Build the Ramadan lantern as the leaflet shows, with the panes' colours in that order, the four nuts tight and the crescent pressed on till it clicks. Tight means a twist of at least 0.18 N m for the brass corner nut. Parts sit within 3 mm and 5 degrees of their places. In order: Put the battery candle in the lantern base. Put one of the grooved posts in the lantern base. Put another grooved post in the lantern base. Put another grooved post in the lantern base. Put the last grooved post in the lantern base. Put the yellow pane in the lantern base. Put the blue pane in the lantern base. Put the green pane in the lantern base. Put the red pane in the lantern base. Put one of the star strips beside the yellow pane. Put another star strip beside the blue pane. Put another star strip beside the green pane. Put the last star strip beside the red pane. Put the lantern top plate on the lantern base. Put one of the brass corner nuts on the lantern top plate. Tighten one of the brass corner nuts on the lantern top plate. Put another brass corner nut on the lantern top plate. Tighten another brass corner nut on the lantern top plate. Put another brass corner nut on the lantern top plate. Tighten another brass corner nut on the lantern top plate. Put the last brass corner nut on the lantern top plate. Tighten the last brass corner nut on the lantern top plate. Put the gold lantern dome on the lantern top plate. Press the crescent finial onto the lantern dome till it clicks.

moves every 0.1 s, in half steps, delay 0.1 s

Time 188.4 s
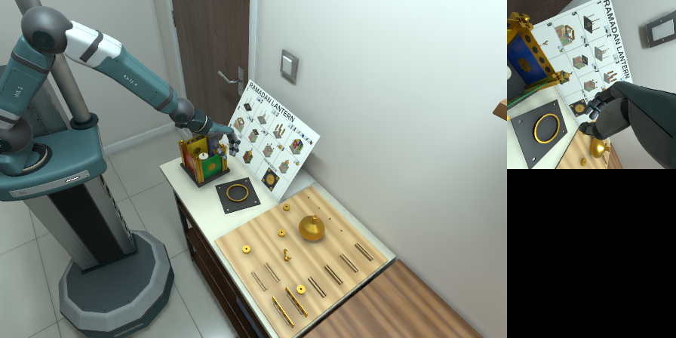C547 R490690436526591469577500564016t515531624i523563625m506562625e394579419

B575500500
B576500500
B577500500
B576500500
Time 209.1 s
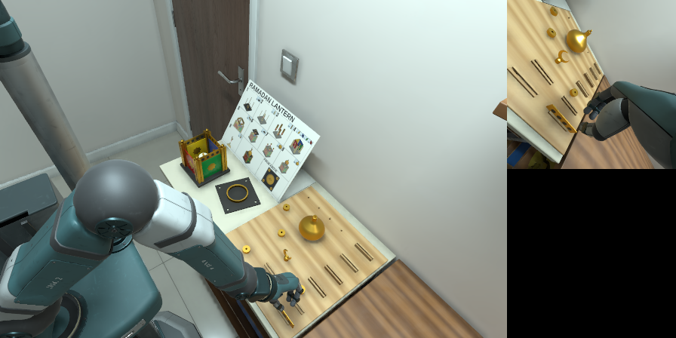C547 R532712322517595474583500556016t515531624i524563625m506562626e463582308

R501532498
R503550500
R503560500
R501556498
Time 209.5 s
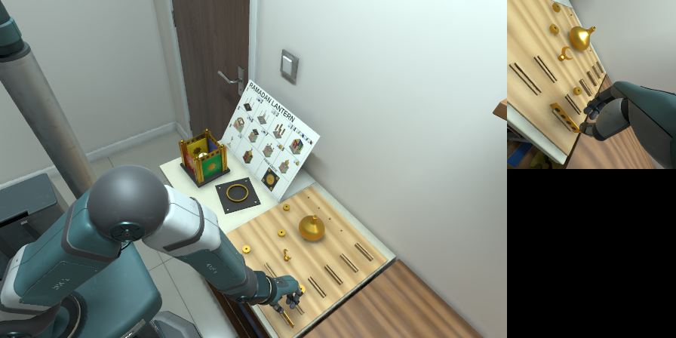C547 R532718321517595474583500555016t515531624i524563625m506562626e467586309

R500544500
R500532500
R499524502
R498514499
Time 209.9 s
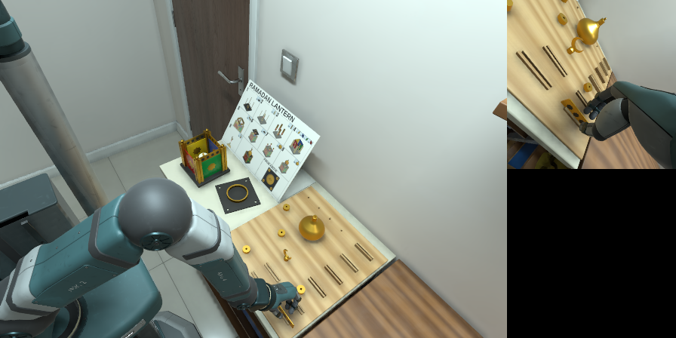C547 R532728321517595474583500555016t515531624i524563625m506562626e473593310

R500504500
hold
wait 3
R499500502
hold
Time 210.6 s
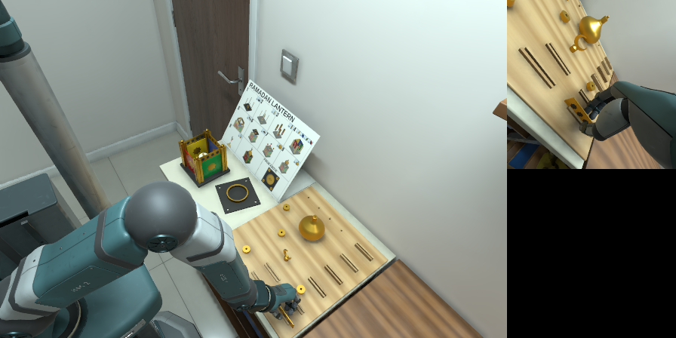C547 R532729322517595474583500555016t515531624i524563625m506562626e474595310

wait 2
Rt500504501i500495500m500494500
hold
Rt500504500i500495500m500494499
Rt500506500i500495500m500494500
